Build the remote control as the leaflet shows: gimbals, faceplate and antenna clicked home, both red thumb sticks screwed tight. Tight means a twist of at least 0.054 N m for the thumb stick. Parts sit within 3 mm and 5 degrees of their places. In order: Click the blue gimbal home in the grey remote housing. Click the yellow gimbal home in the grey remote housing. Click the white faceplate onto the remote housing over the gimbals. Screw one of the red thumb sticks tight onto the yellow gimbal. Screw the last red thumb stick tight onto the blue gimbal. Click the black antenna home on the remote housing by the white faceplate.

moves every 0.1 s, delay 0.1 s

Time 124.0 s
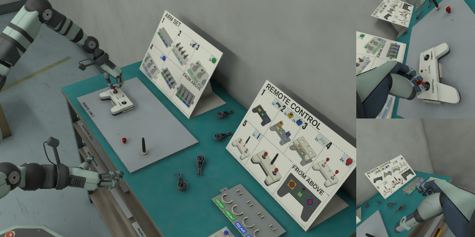C542 R448711435542541581585513449081t513490603i518589604m503590605r489590602e367670356 L431760594501600501408500539007t516471604i520451605m505452604r492465548e377665573

L499499499500499500500t497478490
Li496512495r500499499
hold
hold
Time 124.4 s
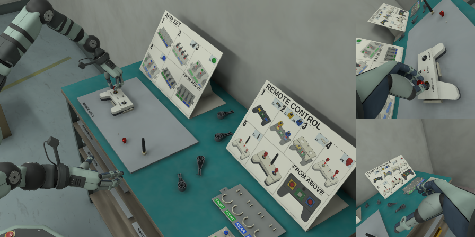C542 R448711435542541581585513449081t513490603i518589604m503590605r489590602e367670356 L431760593500600501409500541006t516470603i521452605m505452604r492464547e377665572

hold
Lt496479491m500510495
L500499499500504500500
L499499499500509500500
L499499499500512500500
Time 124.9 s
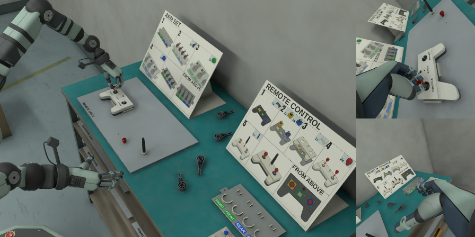C542 R448711435542541581585513449081t513490603i518589604m503590605r489590602e367670356 L431760593500600501410500544006t516470604i521452605m505452604r492464547e377666573

L499499500500512500500
L499499500500511500500
L499499500500510500500
L499499499500509500500
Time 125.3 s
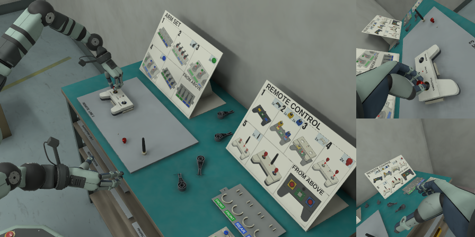C542 R448711435542541581585513449081t513490603i518589604m503590605r489590602e367670356 L431760593500600501419500559006t516470604i521452605m505452604r492464547e378669575

L499499499500506500500t494479490
L499499499500504499500
hold
hold
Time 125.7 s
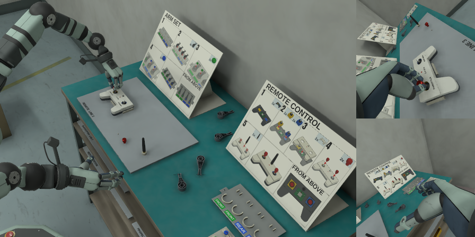C542 R448711435542541581585513449081t513490603i518589604m503590605r489590602e367670356 L431760593501600501424500565006t516470603i521452605m505452604r492464547e378670576

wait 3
Lt493479491
hold
Lt494485494i498508497m500507497
Lt498496498i499502499m500502499
Lt500500499i500499500m500499500
Lt500501500
Li500499500m500499500
Lt499500500m500499500
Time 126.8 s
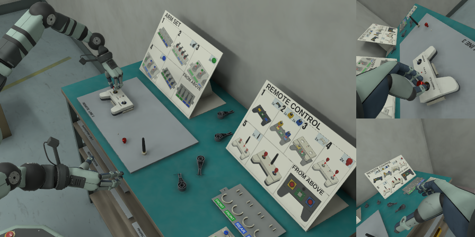C542 R448711435542541581585513449081t513490603i518589604m503590605r489590602e367670356 L431760593501600501424500565010t516473604i521450605m505450605r492464547e378670576

Lt499502500i500497500m500497500
Lt498506500i500493500m500493500r500501503
Lt497507500i499494500r500502505
Lt497504500m501496500r500502505
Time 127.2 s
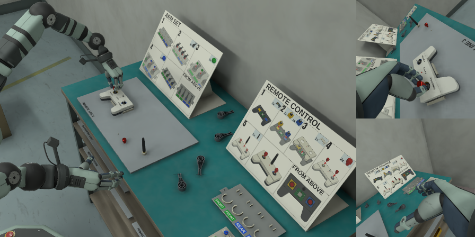C542 R448711435542541581585513449081t513490603i518589604m503590605r489590602e367670356 L431760593501600501424500565018t515476604i521446605m505445605r492465548e378670576

Lr500501505
Lr500500504
Lt500500501r500500503
hold
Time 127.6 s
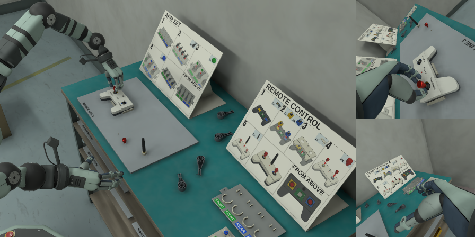C542 R448711435542541581585513449081t513490603i518589604m503590605r489590602e367670356 L431760593501600501424500565023t513479604i520443605m505443605r492466554e378670576

Lr500500501
hold
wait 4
L499493500t500501500i500498500m500498501
L499486499t500502500i500497500m500497501
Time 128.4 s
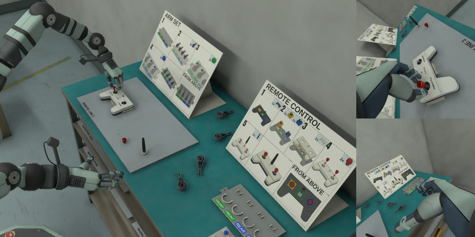C542 R448711435542541581585513449081t513490603i518589604m503590605r489590602e367670356 L431760594501600501424500565024t513479605i520443605m506443605r492466555e377670576

L500477495
L501470489500499500500
L504466479500493500500
L506467469500486501500
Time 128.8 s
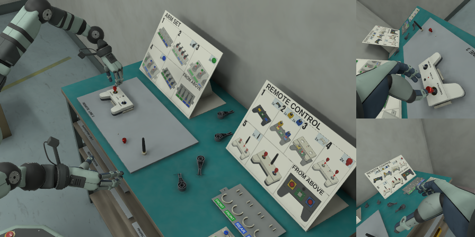C542 R448711435542541581585513449081t513490603i518589604m503590605r489590602e367670356 L432748589501600501421500562028t513481605i520440605m506440606r492466555e376661570

L508477459500476501500
L510488453500468501500
L510496452500462501500
L509499452501460500500
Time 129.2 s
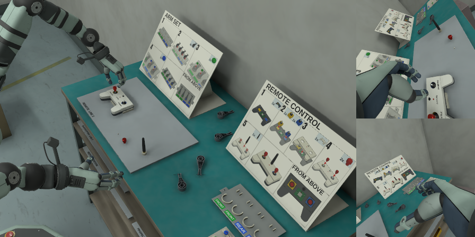C542 R448711435542541581585513449081t513490603i518589604m503590605r489590602e367670356 L437742571499600500403499523028t513481605i520440605m506440606r492466555e377646550

L508500452501459500500
L509499452500459500500
L510499453500459500500
L510500453500458500500e501506429
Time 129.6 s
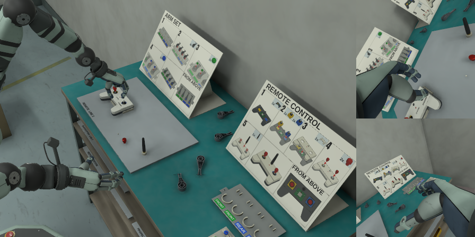C542 R448711434542541581585513449081t513490603i518589604m503590605r489590602e367670356 L441742551499600500406499465028t513481605i520440605m506440606r492466555e380641518

L510501453500458500500e499507452
L510503455500458500500e504509473
L509511459500460500500e517517485
L508522464500463500500e528526494
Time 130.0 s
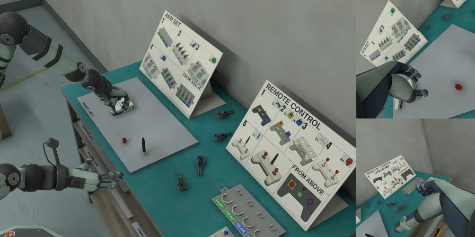C542 R448711434542541581585513449081t513490603i518589604m503590605r489590602e367670356 L446745531499600499441499419028t513481605i520440605m506440606r492466555e382645503

L506532475500471500500e534532501
L502536486500480499500e533533505
L500530495500489499500e524525504
L499520499
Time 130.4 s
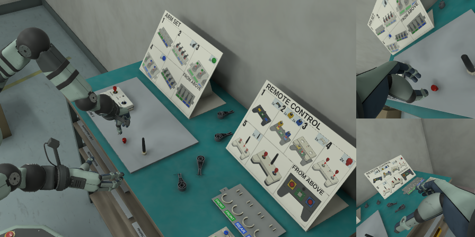C542 R448711434542541581585513449081t513490603i518589604m503590605r489590602e367670356 L448758523500600499470499405028t513481605i520440605m506440606r492466555e395657504

L499510500
hold
L499500501
hold
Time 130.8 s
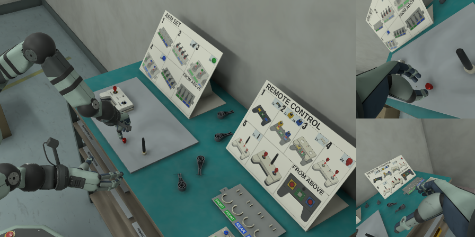C542 R448711434542541581585513449081t513490603i518589604m503590605r489590602e367670356 L448761523500600499470499405028t513481605i520440605m506440606r492466555e396659504

hold
hold
L499499502
L499499503
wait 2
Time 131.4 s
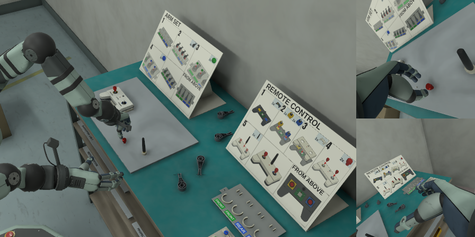C542 R448711434542541581585513449081t513490603i518589604m503590605r489590602e367670356 L448761524500600499470499405028t513481605i520440605m506440606r492466555e396659504

L499500501
hold
L499502500
L499506499
L499511498
L500514499
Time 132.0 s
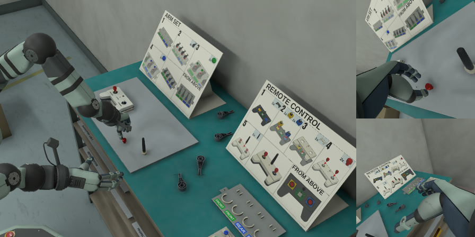C542 R448711434542541581585513449081t513490603i518589604m503590605r489590602e367670356 L448763523500600499470499405028t513481605i520440605m506440606r492466555e397661504

L500513500
L499510500
L499506501
L499503501
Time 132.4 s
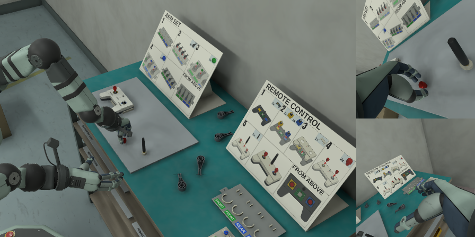C542 R448711434542541581585513449081t513490603i518589604m503590605r489590602e367670356 L448768523500600499470499405028t513481605i520440605m506440606r492466555e399664504

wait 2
Lt500497500i500501500m500502500
Lt500494500i500504500m500505500
Lt500493500i500505500m500506500
Lt500494500i500505500m500506500
